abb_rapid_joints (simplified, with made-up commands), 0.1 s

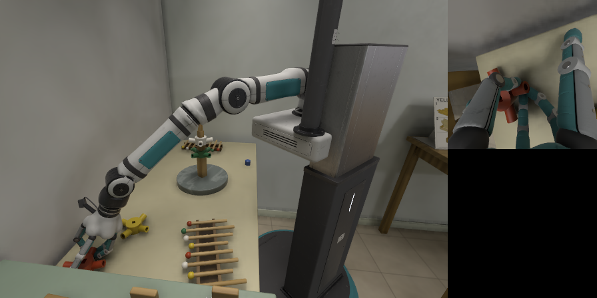R joints -81 85 43 -4 25 -164, 201 806 20, 11 45 -89, -34 -82 -45, 14, tips 0 -17 145, 100 -33 140, 8 12 144, -6 12 145, -97 -32 141. Torso joints 700. Base. Camera -415 747 576, 75 -52 -41, -57 -82 0
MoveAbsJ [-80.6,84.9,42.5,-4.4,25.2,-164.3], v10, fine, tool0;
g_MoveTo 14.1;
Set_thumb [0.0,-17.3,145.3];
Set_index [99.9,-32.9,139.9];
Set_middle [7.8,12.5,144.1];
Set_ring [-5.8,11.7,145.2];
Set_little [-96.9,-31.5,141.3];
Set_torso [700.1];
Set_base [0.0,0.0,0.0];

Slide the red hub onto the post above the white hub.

MoveAbsJ [-80.7,84.7,42.7,-4.5,25.1,-164.2], v10, fine, tool0;
g_MoveTo 0.0;
Set_thumb [0.0,12.7,122.6];
Set_index [99.6,-32.9,140.2];
Set_middle [-4.2,-9.5,128.1];
Set_ring [6.3,-12.3,126.2];
Set_little [-91.7,-30.1,144.1];
